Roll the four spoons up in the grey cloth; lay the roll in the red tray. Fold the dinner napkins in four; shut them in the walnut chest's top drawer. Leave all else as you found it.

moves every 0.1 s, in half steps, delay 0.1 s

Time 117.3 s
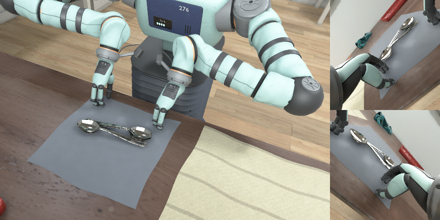C544 R468626385502600495464496407026t513520604i518558605m504559605e404573427 L510626368496600498536503593026t513480604i518441605m503441605e588586360

hold
hold
R502498501
R504498501
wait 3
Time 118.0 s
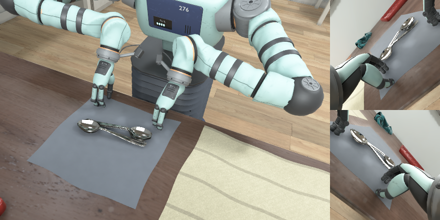C544 R469626385502600495464496407026t513520604i518558605m504559605e404573427 L510626368496600498536504593026t513480604i518441605m503441605e588586360

L501498503
R502498501 L501500503
R502500501 L501500503
L499500502
R499500502 L499502502
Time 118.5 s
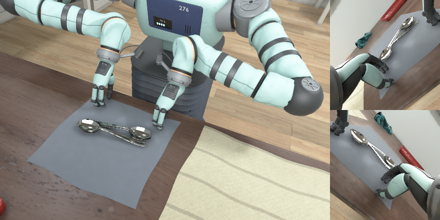C544 R469626385502600495464496407026t512520604i518558605m504559605e404574427 L510626368496600498536504593026t513480604i518441605m503441605e588587360

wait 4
Rt500500501 Lt501501501
hold
hold
Rt500499500
Rt500506500i500496500m500495500 L500502500t500495500i500504500m500505500
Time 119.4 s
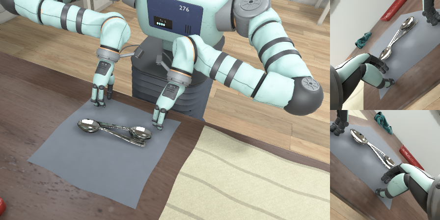C544 R469626385502600496464497407026t513521605i518558605m504559605e404574427 L510626368496600498536503593026t512479605i518441605m503441605e588587360

R500502500 L500500500
R499502497m500495500 L499500497t500494500i500504500m500505500
R499500497t500506499i500496500m500495500 Lt500495500i500504500m500505500
R499500497t500506499i500496500m500495500 L499500497t500495500i500504500m500505500
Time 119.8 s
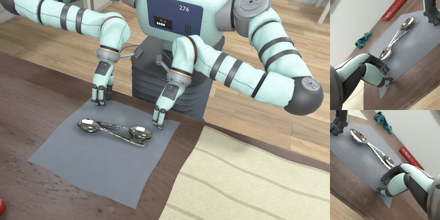C544 R468626384502600496464497407017t513525605i518555605m504554605e404574427 L510626368496600498536503593017t512475605i518445605m503446605e589587360

R499500497t500505500i500496500m500495500 L499500497t500495500i500504500m500505500
R499500497i500496500m500495500 L499500497t500495500i500504500m500505500
R499500497t500504500i500496500m500495500 Lt500495500i500504500m500505500
R499500497t500505500i500496500m500495500 L498500499t500494500i500504500m500505500
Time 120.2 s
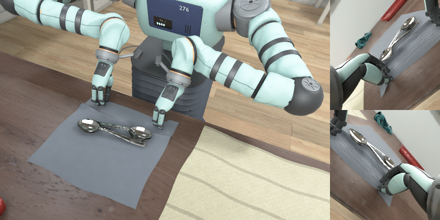C544 R468626384502600496464497407007t513530605i518550605m504548605e404574427 L510626367496600498536503593007t513470605i518450605m503452605e589587360

R499500497t500505500i500496500m500495500 L499500497t500494500i500505500m500505500
Rt500505500i500496500m500495500 L499502497t500494500i500505500m500506500
R500500500t500506500i500495500m500495500 L500502500t500493499i500505500m500506499
Rt499506500i500495500m500495500 Lt500497499i500506499
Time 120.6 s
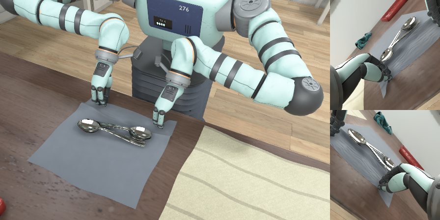C544 R468626383502600495464496407000t513534605i518545605m504542606e404574427 L509626366495600498536504593000t513467606i518455606m503457606e589587360

R502502501t500507499i500495499 Li500506499m500502499
Ri500494498 Li500506498
Rt501515495i499491496m500495497 Lt500492498i499503499m500502499
Rt502524490i498485494m501492496 Lt501482493i498509496m501506497
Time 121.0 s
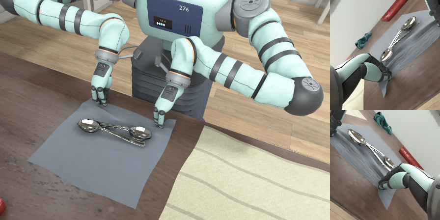C544 R468626383502600495464496407000t513536606i518542606m503539606e404574427 L509626366495600498536504593000t513466605i518458605m503460605e589587360

R501500503t504532485i497481491m501490494 Lt503473487i498514492m501509495
Lt504472485i498517491m501509495
Ri498481490 Lt504473486
hold
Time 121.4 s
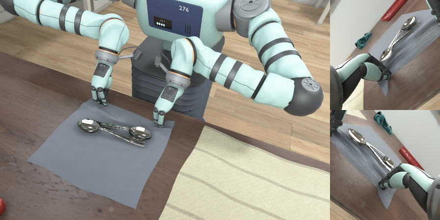C544 R468626383502600495464496407000t512540604i518541605m504537605e404574427 L509626366496600498536504593000t511460604i518459605m504462604e589587360

L501500503
hold
Li497515492
Lt504478488m501507496
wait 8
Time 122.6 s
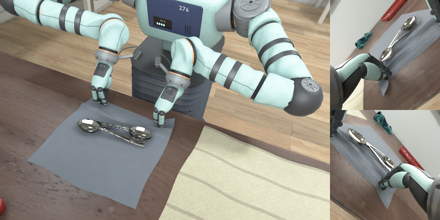C544 R468626383502600495464496407000t512541604i518541605m504537605e404574427 L509626366496600498536504593000t512456602i519459605m503463604e589587360

hold
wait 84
R500496500 L501496503
R500492500 L501492503
R500486500 L500486500
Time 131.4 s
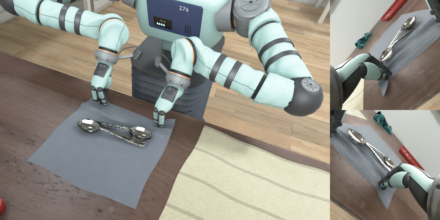C544 R468626383502600496464496407000t512541604i518541605m504537605e404574427 L509626366496600498536504593000t511455602i519460605m503463604e589587360

R500480500 L500482500
R500480500 L500480500
R500482500 L500480500
R500484500t501496500i499501500m500505500 L500484500t502504501i499501500m501497500
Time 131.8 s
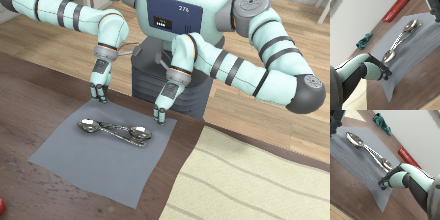C544 R468623382502600495464496407000t512541604i518541605m504537605e404572427 L509623366496600498536503593000t511455602i519460605m503463604e589585359

R501488503t500495500i500501501m499505501 L499488502t501506502i500500501m501496501
R501492503 L499492502t500506501i500499500
Rt499498499 Lt499505501m500498501
Ri500498499 Lt499506501i501500500m499497501
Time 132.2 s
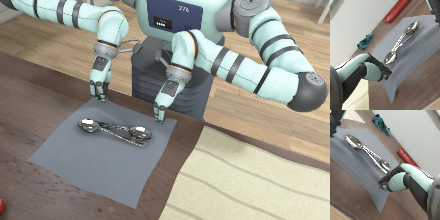C544 R468621382502600495464496407000t512538604i519544606m503539604e404570427 L509621365496600498536504593000t512458602i519457606m504461604e588583359

Rt499500499i500498500m499502501 Lt499505500m499497501
Rt499501499 Lt498504500
Rt499502499 Lt498503500i501500500
Ri500498499
